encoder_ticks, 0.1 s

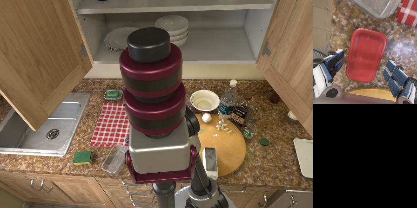R joints -43 21 119 0 41 132, 322 270 46, -1 0 -100, 100 1 -1, 114. Torso joints 45. Camera -223 103 1047, 66 11 -74, 9 -99 -7
1563,2287,3401,2051,2510,3546,114,45

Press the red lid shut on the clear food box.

1562,2298,3410,2049,2486,3548,114,45
